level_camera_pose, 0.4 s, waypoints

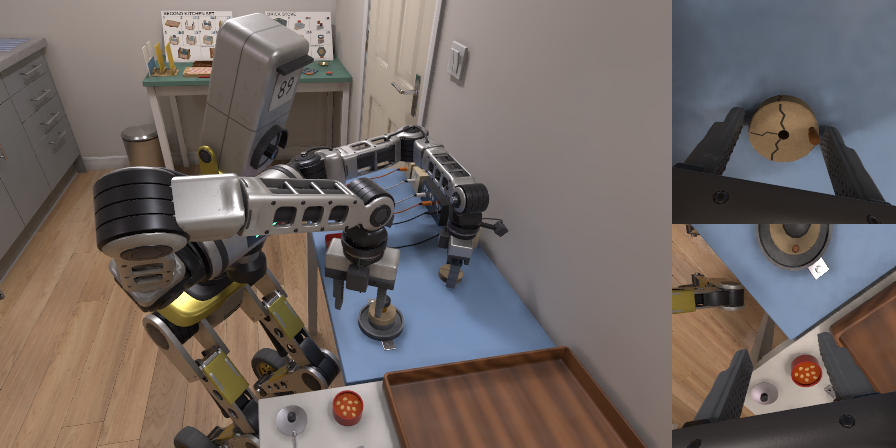R 55 515 480, 1 100 1, 97 0 -25, 58. L 298 647 717, 0 100 0, -24 0 -97, 68. Base. Camera 663, 2 58 81, 100 -3 0
R514629370501600501597500475058 L575662429500600500476500403068 B500500500

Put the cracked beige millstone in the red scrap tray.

R507626361500600501597500475058 L575662429500600500476500403050
